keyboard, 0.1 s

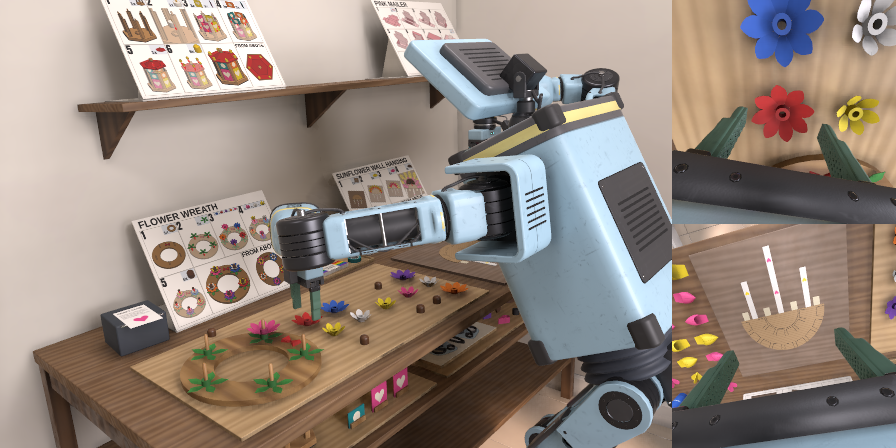R 429 315 1733, 0 100 0, -69 0 -72, 110. L -107 549 1294, 0 100 -1, 54 -1 -84, 81. Base. Camera 600, -2 26 97, 100 6 0

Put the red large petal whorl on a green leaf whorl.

L> f2 w1
